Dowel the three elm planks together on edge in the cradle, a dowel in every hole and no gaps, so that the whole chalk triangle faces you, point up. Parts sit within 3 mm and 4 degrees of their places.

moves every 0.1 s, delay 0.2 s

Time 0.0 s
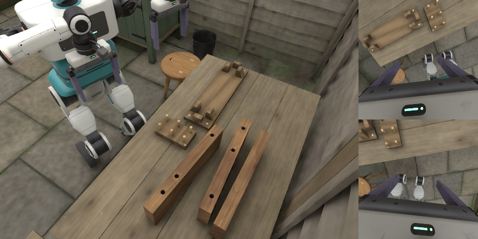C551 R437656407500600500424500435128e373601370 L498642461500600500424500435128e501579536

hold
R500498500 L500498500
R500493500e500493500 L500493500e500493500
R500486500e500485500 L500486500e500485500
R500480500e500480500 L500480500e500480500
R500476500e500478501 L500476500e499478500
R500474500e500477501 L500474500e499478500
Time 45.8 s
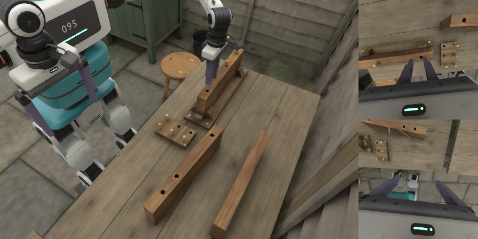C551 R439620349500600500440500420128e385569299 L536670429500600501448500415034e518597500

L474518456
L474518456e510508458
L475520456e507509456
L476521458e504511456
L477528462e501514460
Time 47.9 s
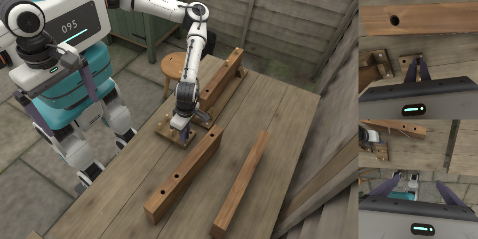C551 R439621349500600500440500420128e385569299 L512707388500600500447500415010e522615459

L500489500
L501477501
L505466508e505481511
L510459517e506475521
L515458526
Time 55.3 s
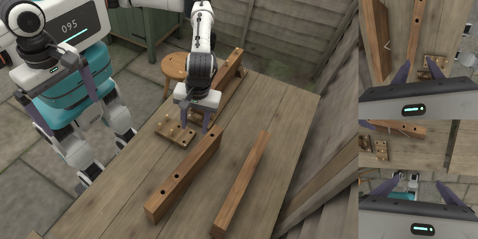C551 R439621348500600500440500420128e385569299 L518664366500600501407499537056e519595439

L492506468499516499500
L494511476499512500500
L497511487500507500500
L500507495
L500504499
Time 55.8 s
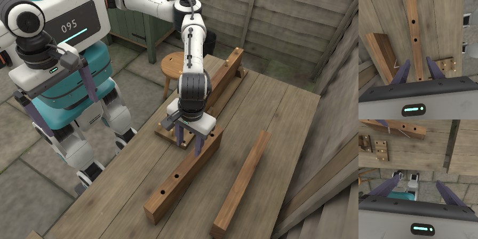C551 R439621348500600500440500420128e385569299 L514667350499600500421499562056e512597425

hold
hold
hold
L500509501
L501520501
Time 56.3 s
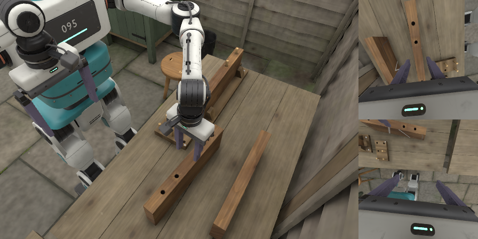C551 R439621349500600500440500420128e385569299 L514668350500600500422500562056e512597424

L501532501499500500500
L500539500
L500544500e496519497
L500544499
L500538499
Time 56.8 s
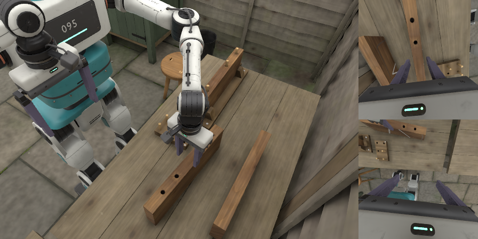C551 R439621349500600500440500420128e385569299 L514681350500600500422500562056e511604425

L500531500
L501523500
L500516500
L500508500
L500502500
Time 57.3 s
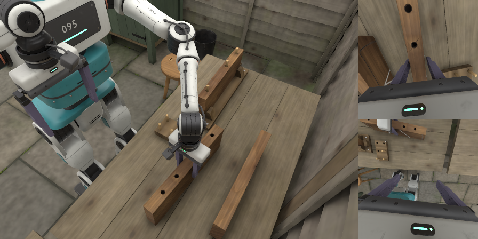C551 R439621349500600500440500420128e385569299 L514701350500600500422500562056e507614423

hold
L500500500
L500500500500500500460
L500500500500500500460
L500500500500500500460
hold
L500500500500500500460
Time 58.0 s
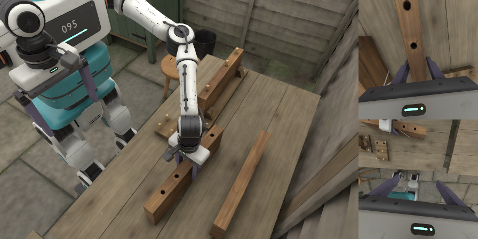C551 R439621349500600500440500420128e385569299 L514702350500600499422501562040e507615423

hold
L500498500
L500487501
L501473503
L504456508500499500500e515474514
L507445517
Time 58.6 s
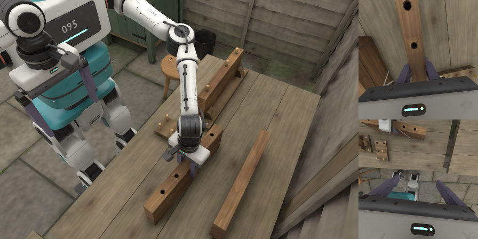C551 R439621348500600500440500420128e385569299 L514700351500600500422500562040e509613424

L511447527500499500500
L513454534499499500500
L514462540500498500500
L515465543
L516469545e513483545
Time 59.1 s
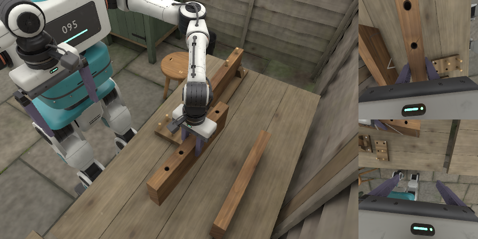C551 R439621348500600500440500420128e385569299 L519676364500600499421501561040e520600441

L517472546500498500500e510486546
L518475548e506487548
L518477549500498500500e503488548
L518479549e500492545
L518479548500498500500e497494544
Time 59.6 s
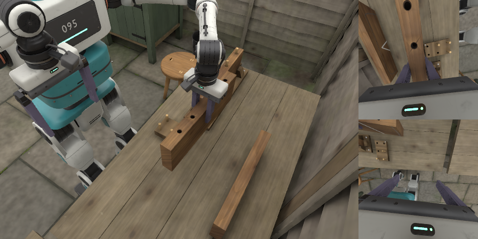C551 R439621348500600500440500420128e385569299 L527664386500600499419501559040e525594462

L518481550e494495544
L518481550e491493543
L518482550501498500500e489496541
L518483549e487499539
L518484549500498500500e485497537
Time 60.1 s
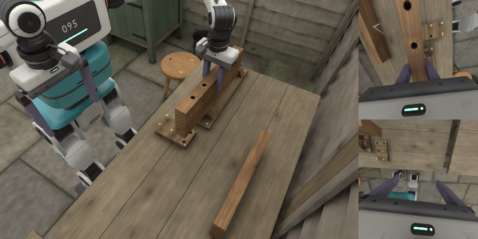C551 R439621349500600500440500420128e385569299 L538654416500600499418500557040e521591492

L518484550500498500500
L518486551
L518488550501498499500
L518492550
L518496549
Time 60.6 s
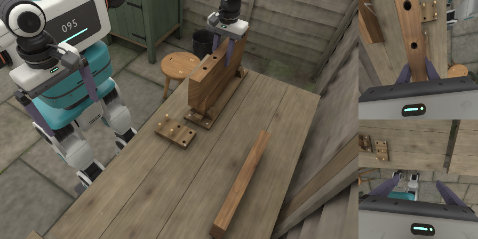C551 R439621349500600500440500420128e385569299 L548648443499600499417500555040e512592510

L514507540500498500500
L510514528
L505512514
L501505504
L499499499
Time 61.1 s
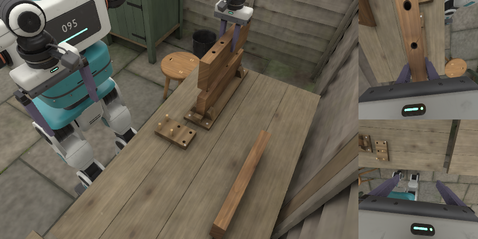C551 R439621349500600500440500420128e385569299 L556653464499600499415500553040e505594519

hold
hold
hold
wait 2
L498496499
hold
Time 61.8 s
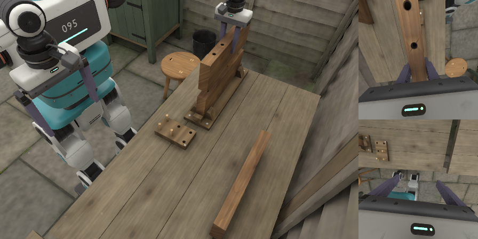C551 R439621349500600500440500420128e385569299 L556654464500600499415500553040e505594519

hold
hold
L500498500
L500501500501500500500
L500505500
L500507500
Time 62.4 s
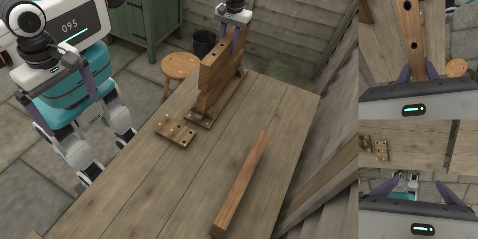C551 R439621349500600500440500420128e385569299 L556655464500600500415500553040e505594519

L499509500
L499509500
L499509500
L500507500
L499505500
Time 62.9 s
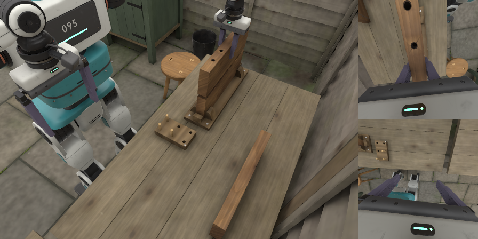C551 R439621349500600500440500420128e385569299 L556662464500600500415500553040e505595519

L499503501
L499501501
L499501501
hold
hold
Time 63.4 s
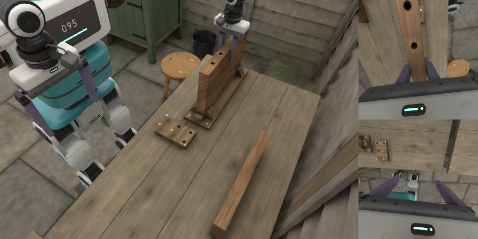C551 R439621349500600500440500420128e385569299 L556664464500600500415500553040e505595519

L499505501501500500516
hold
hold
hold
hold
hold
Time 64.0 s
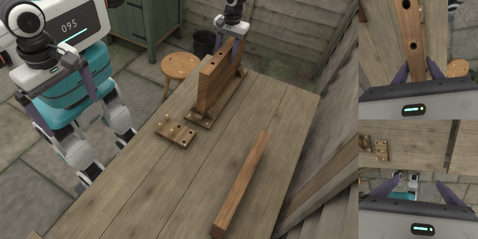C551 R439621349500600500440500420128e385569299 L556666464499600500415499553056e505596519

L500493500
L501481500
L500466500500499500500
L500454500
L497449498500495501500
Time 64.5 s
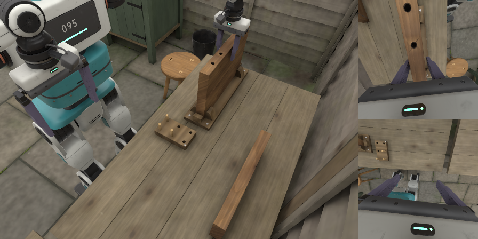C551 R439621349500600500440500420128e385569299 L556658464500600500415500553056e505595519

Re499500500 L493448495500489501500e505488493
L483456487500485500500
L471470478501483500500
L463487471501483501500
L460500468500482501500
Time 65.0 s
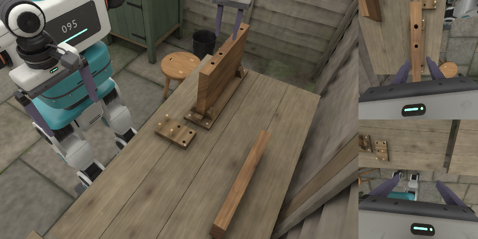C551 R439621349500600500440500420128e385569299 L549634459500600500406500534056e507590517

L459510468500482501500
L460516469500482501500
L462518470499482500500
L463519470499481500500
L463519471499481501500e510497484
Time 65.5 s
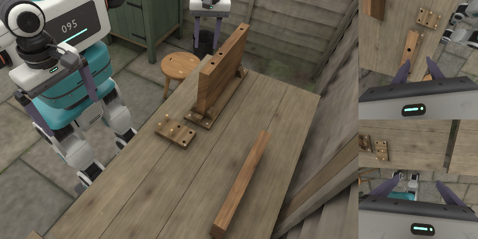C551 R439621349500600500440500420128e385569299 L528638442500600501400500501056e510590513

L464519471499482501500e511496482
L465521472499482501500
L466523473499481501500
L467527474499481501500
L469531476499481501500
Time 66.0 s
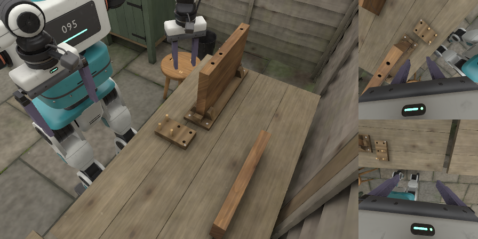C551 R439621349500600500440500420128e385569299 L508649427500600500406500467056e517589501

L473536479500481500500
L478541482500482500500
L484546487499482501500e507516479
L490550492499481500500
L496552496499482500500
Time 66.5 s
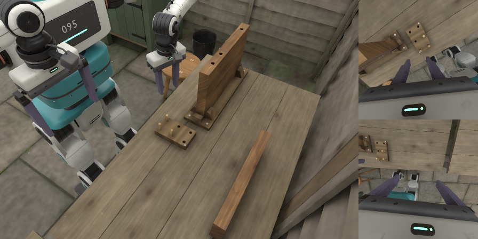C551 R439621348500600500440500420128e385569299 L495670417500600501423500437056e523595486

L499553499499483500500
L501552500499485500500
L500549500499488500500
L500540500499492500500
L500529500e498511495
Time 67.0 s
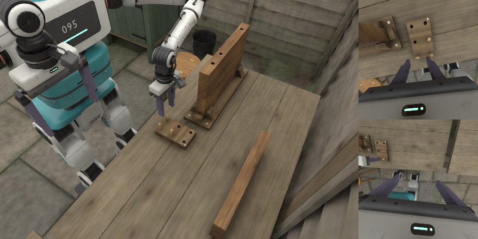C551 R439621349500600500440500420128e385569299 L494699416500600500445500417056e522610482

L500517500
hold
hold
hold
hold
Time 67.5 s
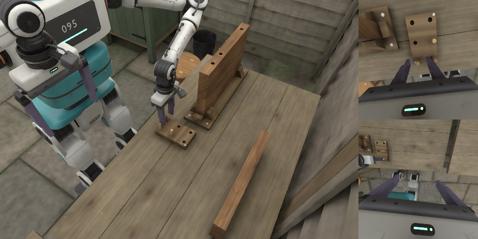C551 R439621349500600500440500420128e385569299 L494707416500600500447500415056e522613481

L501500500
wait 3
L501500500500500500460
L501500500500500500460
L500500500500500500460
hold
hold
L500500500500500500460
hold
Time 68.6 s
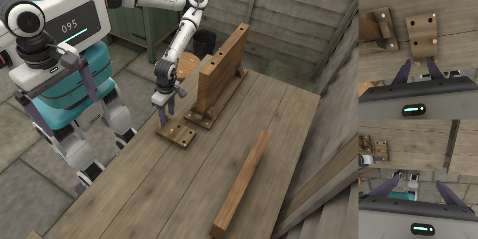C551 R439621349500600500440500420128e385569299 L494707416500600500447500415030e522613481

hold
hold
hold
L500494500
L500484500
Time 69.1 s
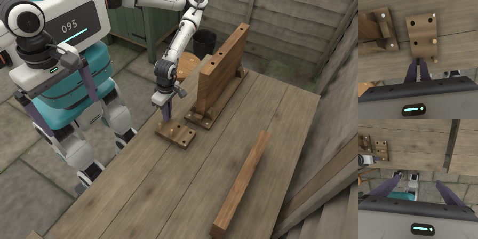C551 R439621349500600500440500420128e385569299 L494707416500600500447500415010e522613481

L501471501
L502459502
L505452506501500500500
L510449511
L516451516
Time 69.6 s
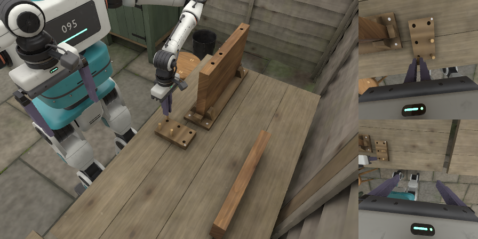C551 R439621349500600500440500420128e385569299 L495693417500600499447499415010e522605485

L520454520e492475531
L524457523
L527460526
L530464529
L532468530
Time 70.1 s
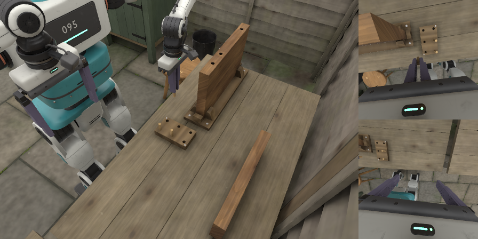C551 R439621349500600500440500420128e385569299 L503669425500600499447500415010e518595499

L533470531
L534472533
L535474534
L536476534
L536477534
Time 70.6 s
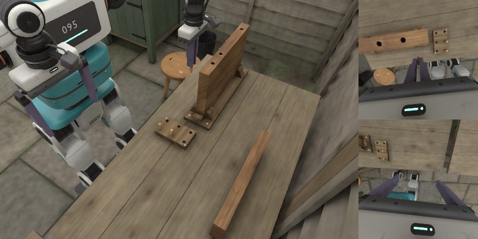C551 R439621349500600500440500420128e385569299 L523650443500600499447499415010e507593518

L536478534
L537479535
L537479535
L537479535e499495500
L537479535e502493497
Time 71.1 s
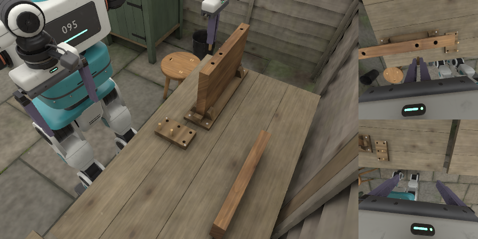C551 R439621349500600500440500420128e385569299 L542638462499600499447499415010e503593522

L538481535
L539483536
L539486536
L540489536
L536498533
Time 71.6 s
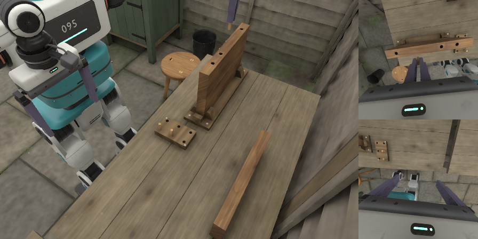C551 R439621349500600500440500420128e385569299 L562627482499600499447498415010e506590518

L528510525
L518516516
L509512507
L503506501
hold
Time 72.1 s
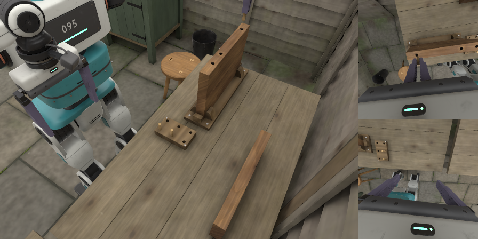C551 R439621349500600500440500420128e385569299 L577630495499600500447499415010e509589514

hold
hold
L498508501
L497516502
L498519502
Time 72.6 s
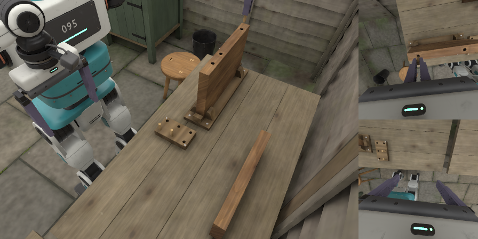C551 R439621349500600500440500420128e385569299 L577630495500600500447500415010e509589514

L499516500
L500513499
L500511500
L501512501
L500514502500500501500
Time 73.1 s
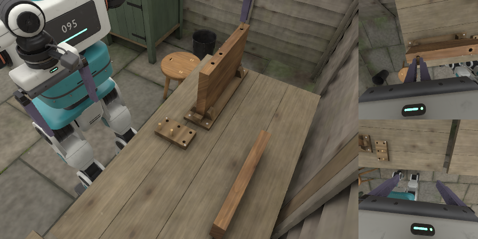C551 R439621349500600500440500420128e385569299 L576639496500600500447500415010e507592517

L500519503
L501522503
L501524504
L500525504501499502500
L500524504
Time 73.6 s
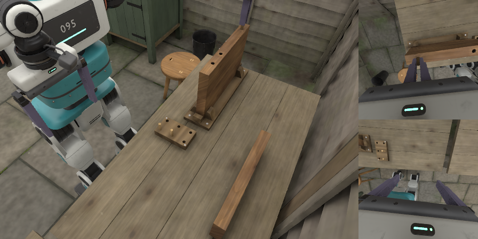C551 R438621348500600500440500420128e385569299 L576643496501600500447500415011e507592518

L501522504
L501519504
hold
hold
hold
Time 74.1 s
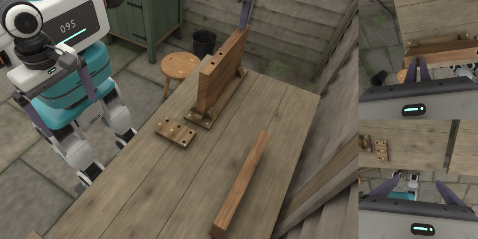C551 R438621348500600500440500420128e385569299 L576647496500600499447499415010e506593518

L500508502501500501524
L500502501501500500500
L500501500
hold
hold
L500499500
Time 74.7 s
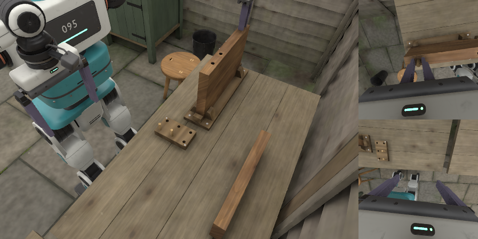C551 R439621349500600500440500420128e385569299 L576647496500600500448500415033e506593518

hold
hold
L500492500
L500484500
L500480499499501500500
L499481499e501493498
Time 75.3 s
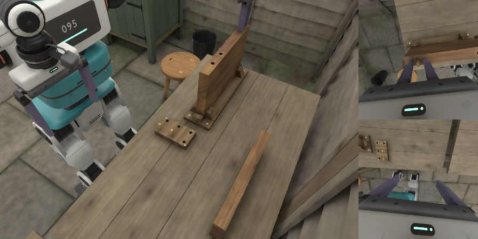C551 R439621349500600500440500420128e385569299 L576645496500600500447500415034e506593518

L497484496
L495489492
L493496489
L493502489
L496506493
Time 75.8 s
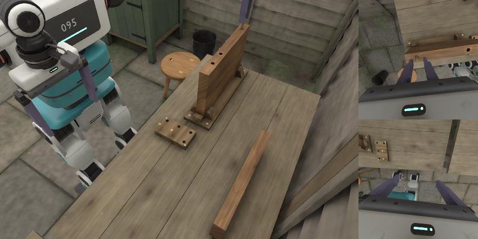C551 R439621349500600500440500420128e385569299 L575637493500600499447500415034e507591518

L499507498
L500508501500500501500
L500509502
L500512503499500502500
L499516503499500503500
